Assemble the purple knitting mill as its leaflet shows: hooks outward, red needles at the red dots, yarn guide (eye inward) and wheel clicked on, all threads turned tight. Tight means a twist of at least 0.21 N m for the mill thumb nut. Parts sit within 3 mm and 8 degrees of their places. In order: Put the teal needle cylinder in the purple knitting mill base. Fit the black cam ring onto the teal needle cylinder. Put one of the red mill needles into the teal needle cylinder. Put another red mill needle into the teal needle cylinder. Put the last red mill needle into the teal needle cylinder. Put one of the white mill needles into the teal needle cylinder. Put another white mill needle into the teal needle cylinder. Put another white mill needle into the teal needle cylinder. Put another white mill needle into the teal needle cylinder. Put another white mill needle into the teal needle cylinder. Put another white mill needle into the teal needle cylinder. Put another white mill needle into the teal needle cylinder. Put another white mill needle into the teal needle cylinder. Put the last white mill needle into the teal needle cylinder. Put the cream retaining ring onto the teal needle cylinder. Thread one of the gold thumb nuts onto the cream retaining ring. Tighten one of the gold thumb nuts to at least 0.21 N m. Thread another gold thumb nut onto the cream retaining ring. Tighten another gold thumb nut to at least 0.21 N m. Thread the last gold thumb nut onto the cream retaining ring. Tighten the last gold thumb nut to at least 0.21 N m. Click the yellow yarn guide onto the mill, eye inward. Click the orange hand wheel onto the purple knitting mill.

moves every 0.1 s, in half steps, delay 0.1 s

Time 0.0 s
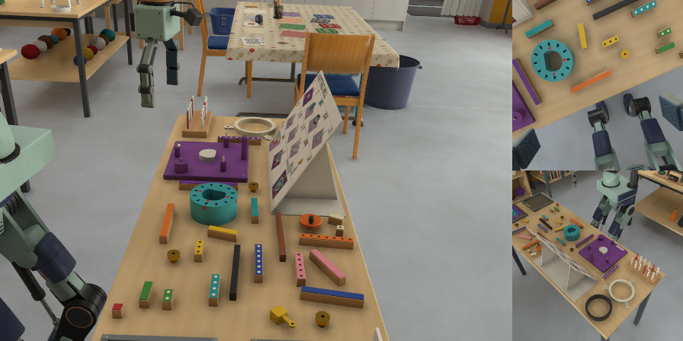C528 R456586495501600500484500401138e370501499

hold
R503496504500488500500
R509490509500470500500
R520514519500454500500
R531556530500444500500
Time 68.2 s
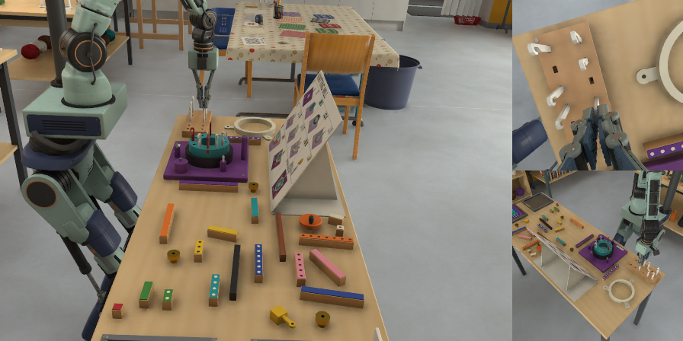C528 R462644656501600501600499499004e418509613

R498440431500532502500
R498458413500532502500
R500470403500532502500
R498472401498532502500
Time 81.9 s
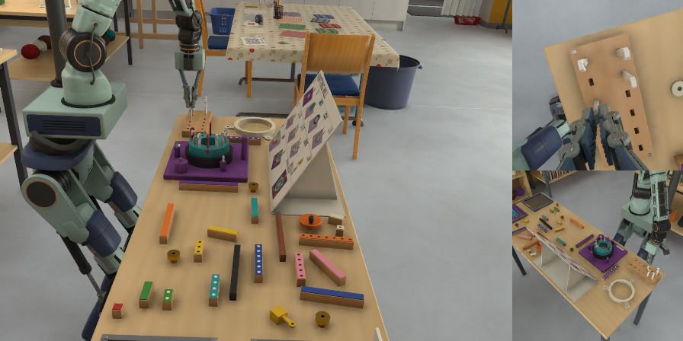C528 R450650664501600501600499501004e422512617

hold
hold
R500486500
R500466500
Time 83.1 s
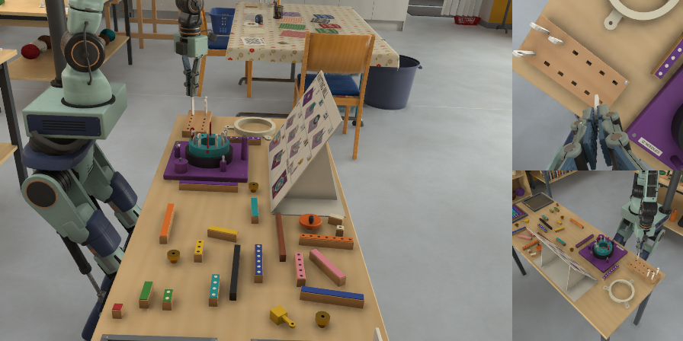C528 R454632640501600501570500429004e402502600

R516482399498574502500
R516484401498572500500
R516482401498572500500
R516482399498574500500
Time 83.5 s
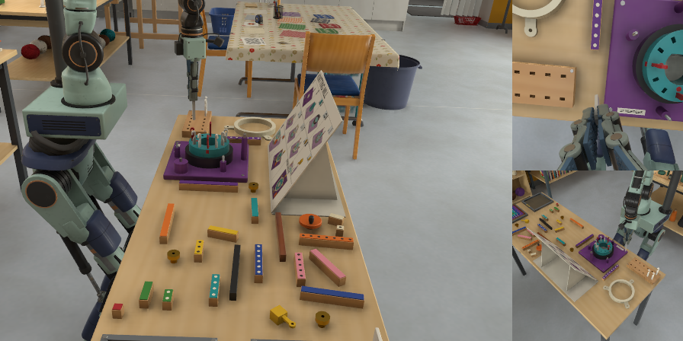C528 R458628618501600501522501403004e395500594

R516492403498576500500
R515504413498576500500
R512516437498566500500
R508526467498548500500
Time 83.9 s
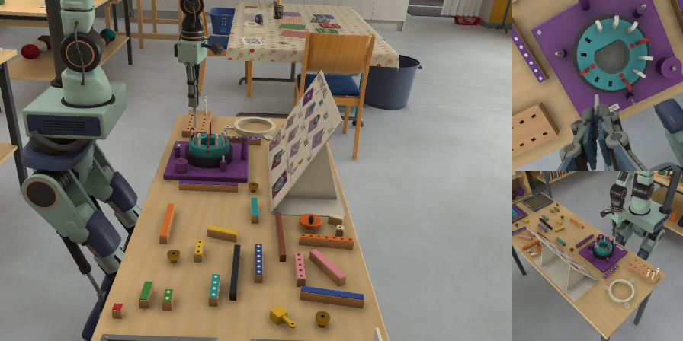C528 R461627598501600501467501406004e395500592

R503524488498528500500
R500510498498510500500
hold
hold
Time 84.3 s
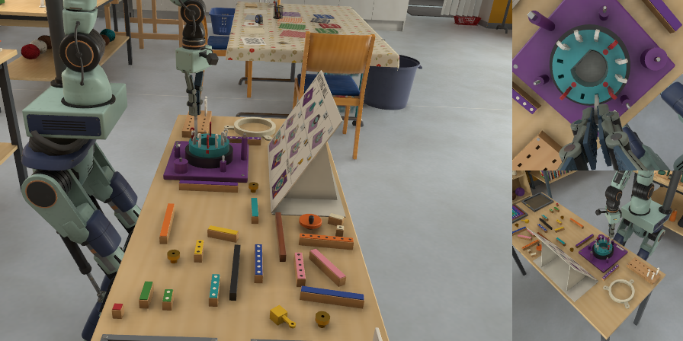C528 R462631596501600500450500413004e398500592

hold
R502504500
R502508500
R500514500
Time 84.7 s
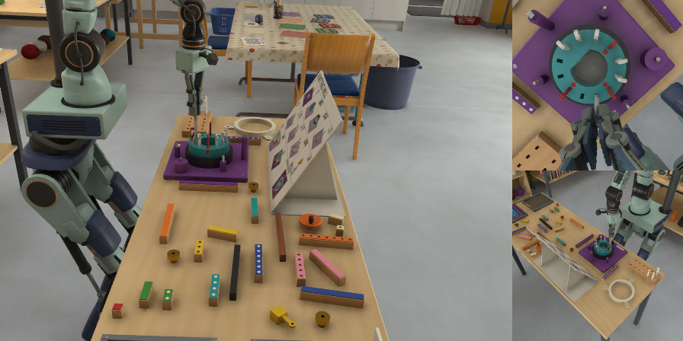C528 R462632596501600500450500413004e399501593

R500518500
R500528500
R500538500
R500544500
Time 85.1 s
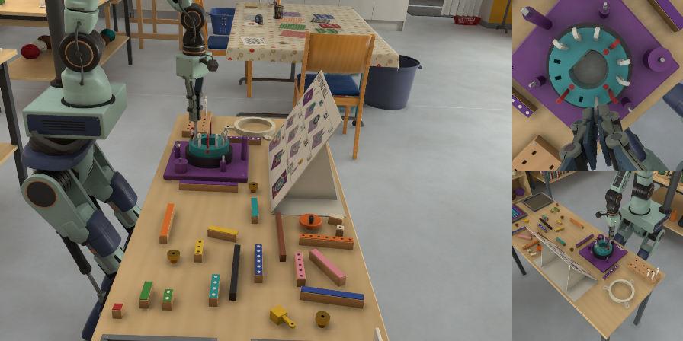C528 R462638596501600500451500413004e404502593

R500542500
R500524500
hold
R500502500
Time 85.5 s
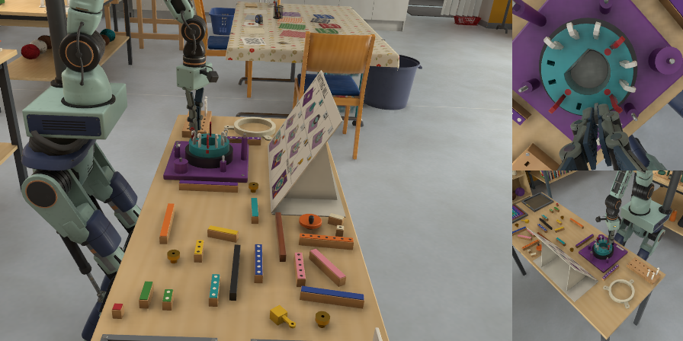C528 R462644596501600500451500413004e409503594

hold
R500502500500500500510
R500502500500500500504
hold
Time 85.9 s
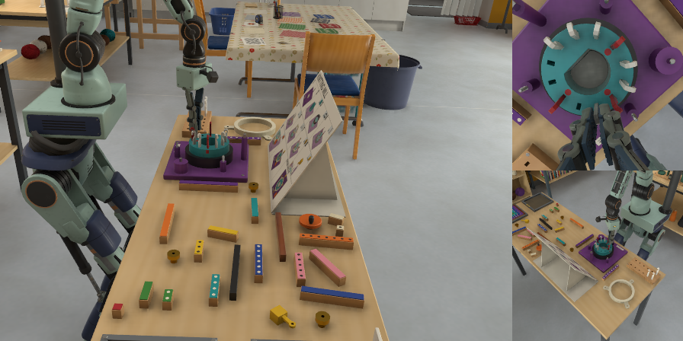C528 R462644596501600500451500413010e410503594

hold
R500496500
R500478500
R500458504500504500500
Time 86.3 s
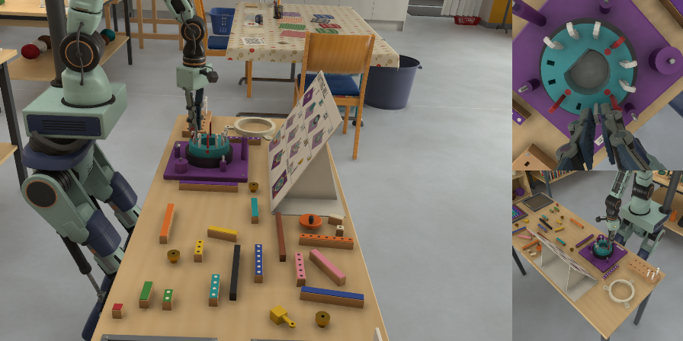C528 R462642596501600500451500413010e408503594

R499448526500516500500
R500448550500530500510
R503470575500536502500
R503492593500538502500
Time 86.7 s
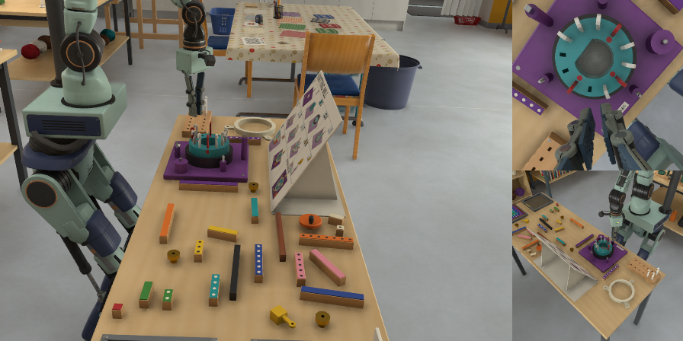C528 R462632606501600500435501424020e400501594

R502506603500536500500
R500510603500534500500
R502510601502534500500
R502510601502534500500
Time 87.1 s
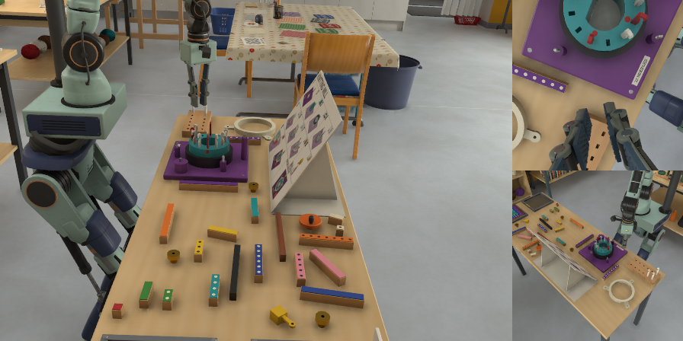C528 R462634628500600499418500443020e406502601

R500510601502534498500
R500510601502534498500
R502510601502534500500
R502512603502536500500
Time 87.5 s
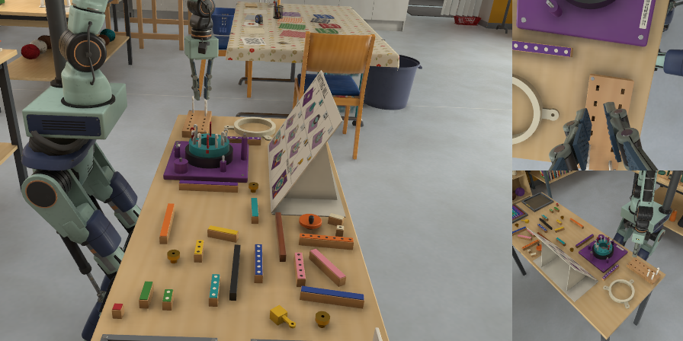C528 R462636653500600499405500469020e412506610

R502514601502536500500
R501520595502536498500
R502538571502534498500
R501554544502528498500
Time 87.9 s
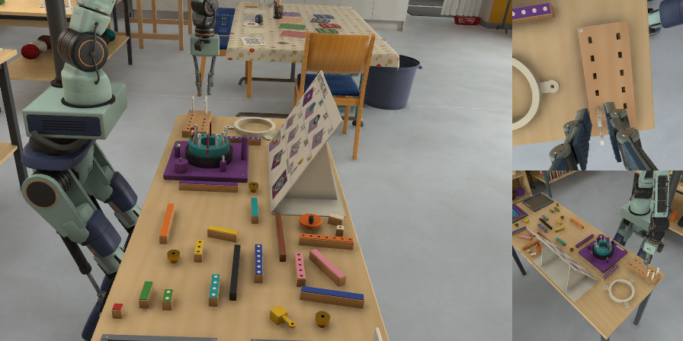C528 R462641670500600499400500492020e417512623

R502556520502516500500
R502544502502506500500
R500526498
hold
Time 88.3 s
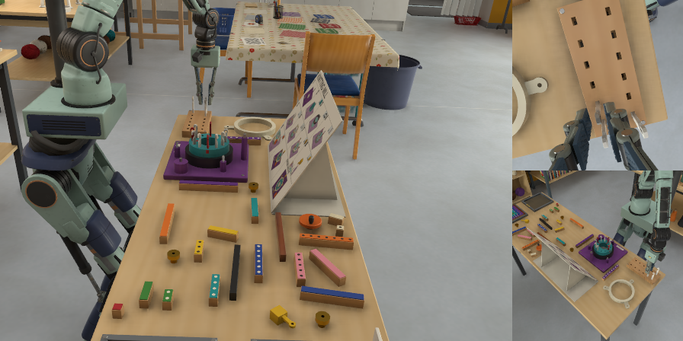C528 R462650672500600500400500500020e422516628

hold
hold
R500500498500500500480
hold
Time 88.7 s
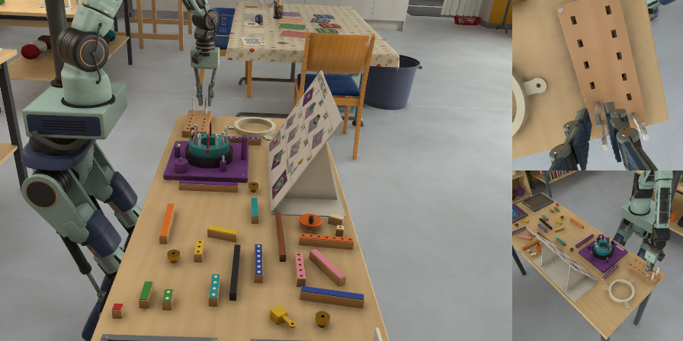C528 R462650672500600500400500500012e422516628

R500500500
hold
hold
hold
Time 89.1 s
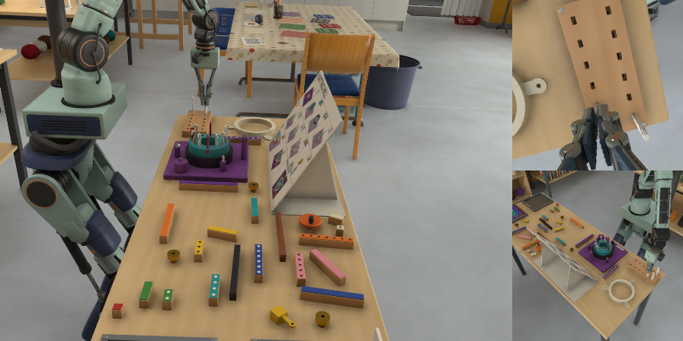C528 R462650672500600500400500500004e422516628

R500496500
R500474500
R502452496500494500500
R507436477500466500500
